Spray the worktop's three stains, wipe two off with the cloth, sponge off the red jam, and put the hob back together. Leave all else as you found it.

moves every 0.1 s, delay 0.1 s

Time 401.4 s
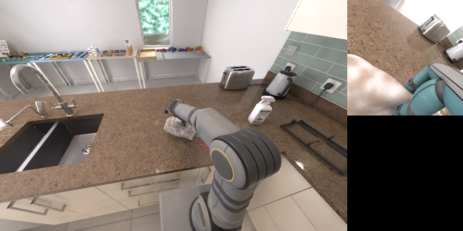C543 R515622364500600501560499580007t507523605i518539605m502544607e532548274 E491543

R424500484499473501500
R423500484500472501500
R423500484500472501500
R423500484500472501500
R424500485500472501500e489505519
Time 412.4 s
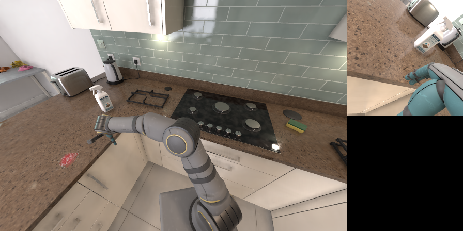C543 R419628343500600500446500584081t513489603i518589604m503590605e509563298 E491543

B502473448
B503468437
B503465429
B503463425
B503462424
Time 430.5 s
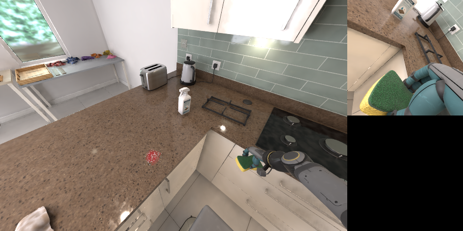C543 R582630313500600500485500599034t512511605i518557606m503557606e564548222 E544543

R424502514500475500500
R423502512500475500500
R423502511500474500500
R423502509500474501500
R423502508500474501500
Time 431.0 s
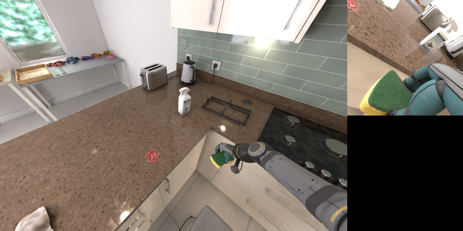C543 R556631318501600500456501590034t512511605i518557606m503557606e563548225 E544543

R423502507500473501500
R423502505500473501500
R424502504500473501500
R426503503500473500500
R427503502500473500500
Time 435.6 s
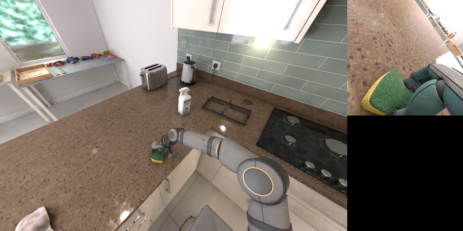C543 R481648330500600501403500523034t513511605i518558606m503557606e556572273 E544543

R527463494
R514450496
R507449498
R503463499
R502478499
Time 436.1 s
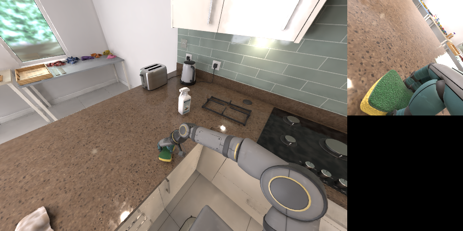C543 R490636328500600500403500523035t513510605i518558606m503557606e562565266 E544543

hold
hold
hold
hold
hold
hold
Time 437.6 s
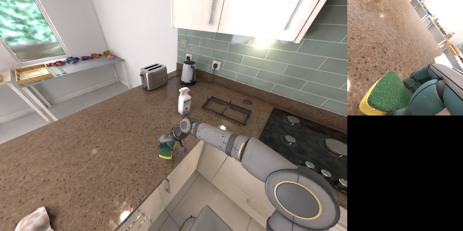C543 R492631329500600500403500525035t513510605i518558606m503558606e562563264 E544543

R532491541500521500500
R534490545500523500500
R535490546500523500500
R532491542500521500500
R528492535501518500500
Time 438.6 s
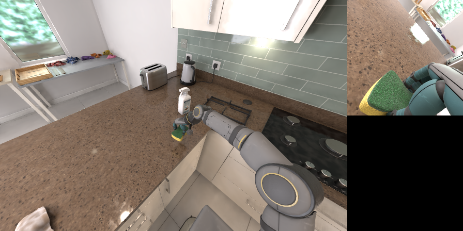C544 R509626353500600500421500562035t513510605i518558606m503558606e561566267 E544543

hold
R498510501
R495522503
R493534505
R492540506
R492540505
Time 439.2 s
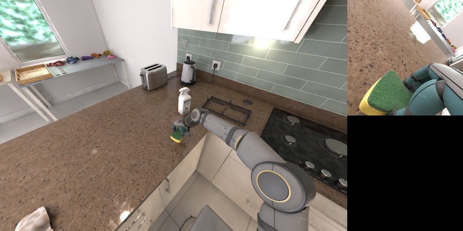C544 R507634354500600500421500562035t513510605i518558606m503558606e560569270 E544543

R493537504
R495532502
R498526501
R499516500
hold
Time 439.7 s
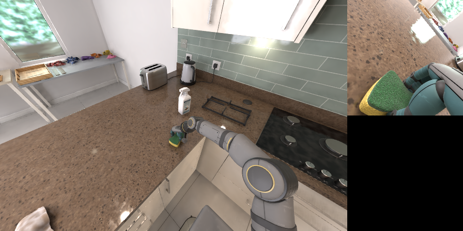C544 R505646355500600500421500562035t513510605i518558606m503558606e559574274 E544543

R501503499
R501501499
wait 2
Rm500496499
Rt500504500i500502500m500503500
Rt500494500i500515500m500516500
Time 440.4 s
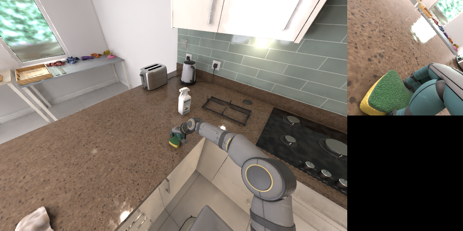C543 R505647355500600500421500562036t513510605i518558606m503558606e559575274 E544543

Rt500487499i500522499m500522499
Rt500488499i500520498m501520498
Rt500491499m501513498
Rt500496499i500504499m500505499
Rt500499500m500501500
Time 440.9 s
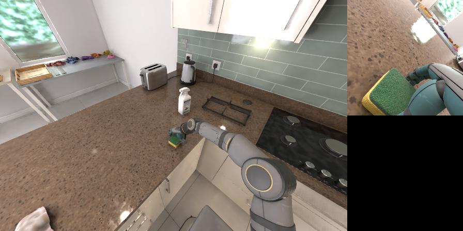C544 R505647355500600500421500562076t513495604i518583605m504584605e559575274 E544543

R501497500t500501500m500499500
R502487499
R503475498
R507460496
R510450494
R512449492
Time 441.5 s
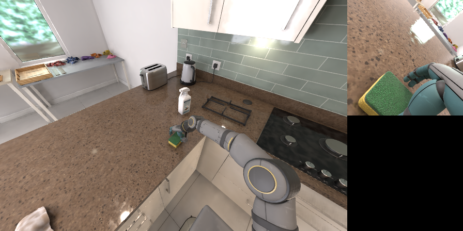C544 R505642355500600500422500562075t512496604i518583605m504583605e559572273 E544543

R512455492
R508469494
hold
hold
hold
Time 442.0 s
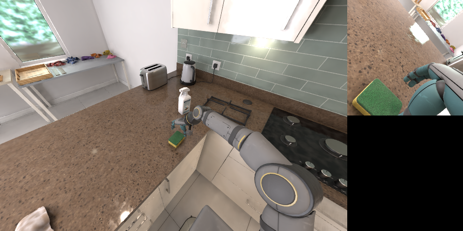C543 R509626353500600500421500562075t512496604i518583605m504583605e560566267 E544543

hold
hold
E499500
E487500
E465500
E435500
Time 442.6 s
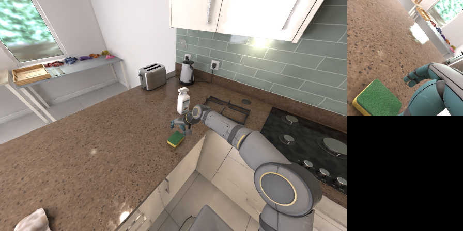C543 R506626353500600500420500560075t512496604i518583605m504583605e560566268 E543543

E404500
E376500
E353500
E338500
E330500
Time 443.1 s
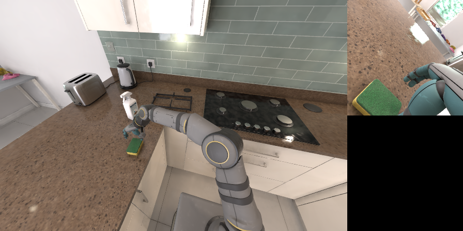C543 R438626336500600500400500508075t512496604i518583605m504583605e529566293 E511543

E330500
E338500
E353500
E376500
E405500
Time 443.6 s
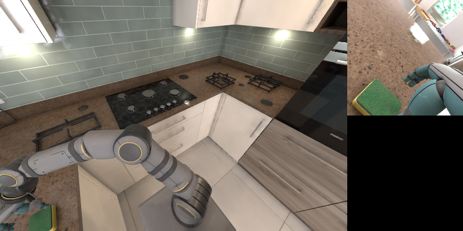C543 R378626252500600500428500431075t512496604i518583605m504583605e470566291 E462543

E438500
hold
hold
hold
hold
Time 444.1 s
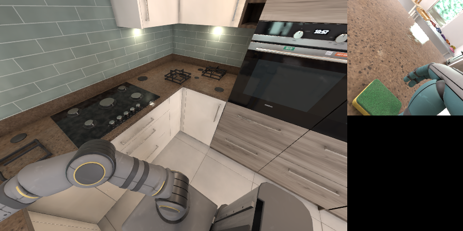C543 R376626217500600500449500414075t512496604i518583605m504583605e454566280 E446543

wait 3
B500498500
B501492500
B502484500
B504475500
B505467501
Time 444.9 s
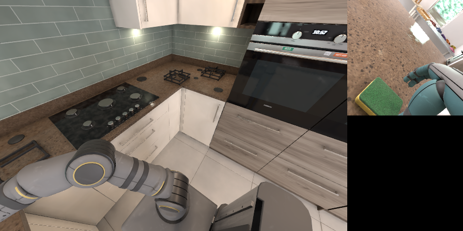C543 R376626217500600500450500414075t512496604i518583605m504583605e454566281 E446543

B506459501
B507452501
B508446500
B509441501
B509436501
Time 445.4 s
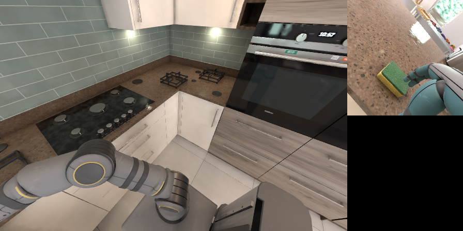C543 R376626217500600500450500414075t512496604i518583605m504583605e454566280 E446543

B510432501
B510429501
B510427501
B510426501
B511426501
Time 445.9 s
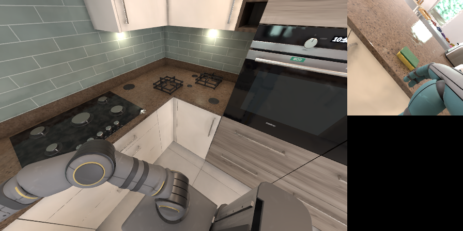C543 R376626217500600500450500414075t512496604i518583605m504583605e454566280 E446543

B511427501
B510429501
B510432501
B509436501
B509440501
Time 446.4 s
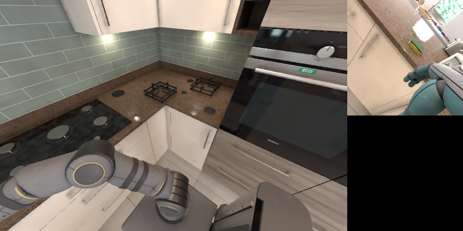C543 R376626217500600500450500414075t513496604i518583605m504583605e453566280 E446543

B508446501
B507452501
B506460500
B505467500
B503475500
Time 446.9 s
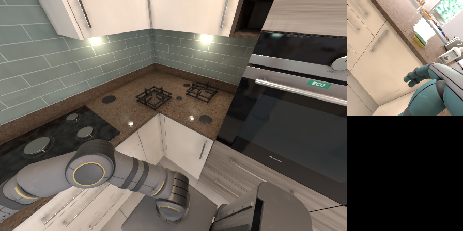C543 R376626217500600500450500414075t512496604i518583605m504583605e453566279 E446543

B502483500
B501492500
hold
hold
hold
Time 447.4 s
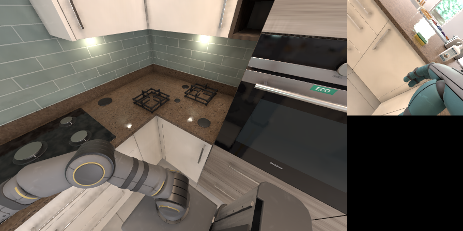C543 R376626217500600500450500414075t512496604i518583605m504583605e454566280 E446543

hold
R504500515500508500500t500502500i500498500m500498500
R507500528500515500500t500508500i500492500m500492500
R511501541501522499500t500513500i500487500m500487500
R512501547501525499500t500506501i500497501m500495501
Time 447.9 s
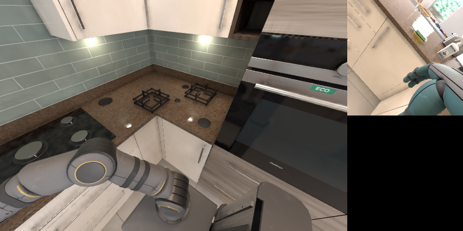C543 R377626220500600500445500417069t513499604i518580605m504580605e456564281 E446543

R514502549501527499500t500511500i499493500m500496500
R515502551501527499500t500502500i500497500m500498500
R516502553501527499500t500502500i500497500m500495500
R517501554501527498500t500506500i500496500m500497500
R518501555501527498500t501521496i499487498m500493499
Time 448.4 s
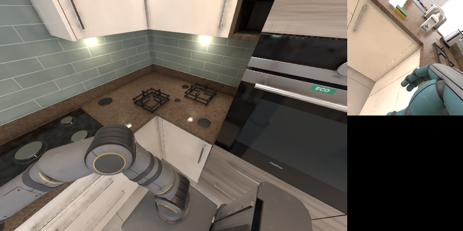C543 R382627238501600501420502440049t513509605i518570605m504571605e469555283 E446543

R520501556501527498500t500504500i500497500m500498500
R522502556501527499500t500493500i500503500m500501500
R523502557501527499500m500502501
R525502557500527499500t500493500m500501500
R526501558500527498500
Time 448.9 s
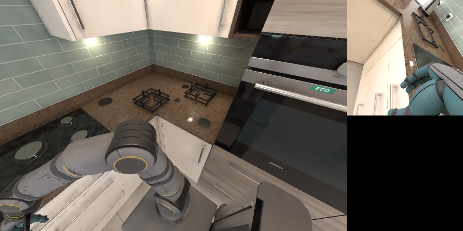C543 R390628261504600501403504475044t513512604i518568605m504569605e485548279 E446543

R527501557500527498500
R529501558500527498500
R530502557500527498500
R532502558500527498500
R534502557500526498500
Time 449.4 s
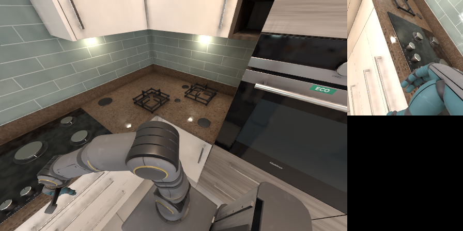C543 R400629282506600499401506511046t513510604i518568605m504568605e495547276 E446543

R535502557500527498500
R537502557500527498500
R538502556500527498500
R540502556500527498500
R541502555500527499500
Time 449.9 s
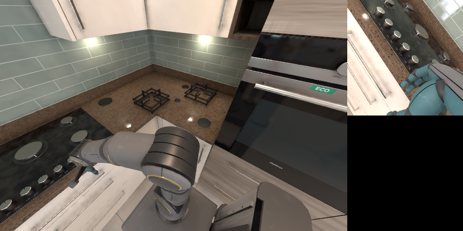C543 R412629301507600496409508541046t513510604i518568605m504568605e501547273 E446543

R542502554500527499500
R544502553499527499500
R545502552499527499500
R547502551499527498500
R548502549499527498500
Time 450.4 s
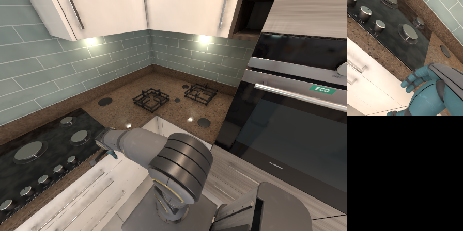C543 R428630322506600493430509570046t513510604i518568605m504568605e504547270 E446543

R549502548499527498500
R550502546499527499500
R551502545499526499500
R552502544499527499500
R553502543499527499500
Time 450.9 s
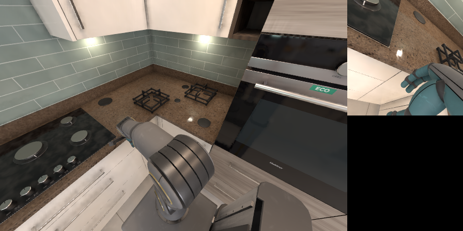C543 R446631340504599489459512590046t513510604i518568605m504568605e504547269 E446543

R554502541499527499500
R554502540499527499500
R555502538499527499500
R556502536499527499500
R556502534499527500500
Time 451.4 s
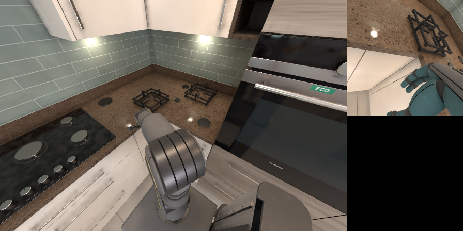C543 R467632355500599486493514599046t513510604i518568605m504568605e501547273 E446543

R556503533499527500500
R556502532499527500500
R557502531499527499500
R557502529499527499500
R556503527499526500500
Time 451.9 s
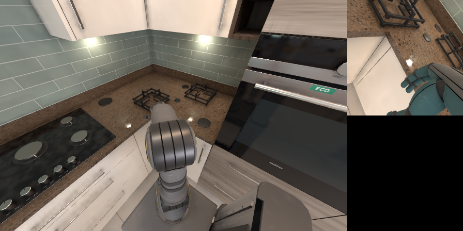C543 R490633369495599485531516594046t513510604i518568605m504568605e499547283 E446543

R556503525499527500500
R555502524499527500500
R555502523499527500500
R555502522500527500500
R554502521500527500500
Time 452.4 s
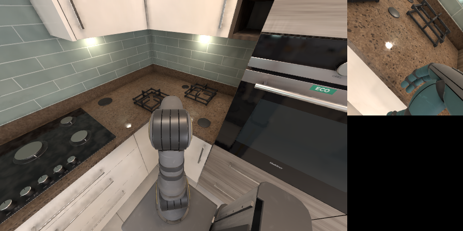C543 R509634378489598486559517579046t513510604i518568605m504568605e499548292 E446543

R553502519500526500500
R552502518499526501500
R551502517499527501500
R550502516499527501500
R549502515500527501500e512517530
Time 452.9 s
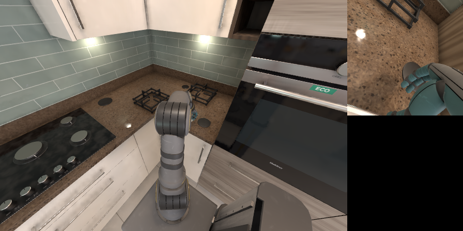C543 R529634385484598490582519554046t513510604i518568605m504568605e501552303 E446543

R548502514500527500500e514518530
R547503513500527501500
R546502513500527501500
R544502512500526501500
R542502511500526501500
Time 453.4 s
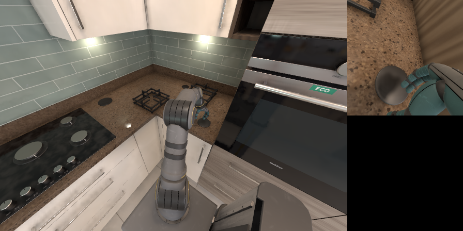C543 R547635391480598496596521521046t513510604i518568605m504568605e506559315 E446543

R538502510500524500500
R527502507500518500500
hold
R506500502
hold
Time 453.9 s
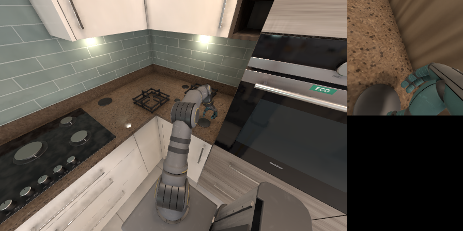C543 R561636394478598501597522493046t513510604i518568605m504568605e511568324 E446543

hold
hold
R503508500500501500500
R506517500499502500500
R510526500498503500500
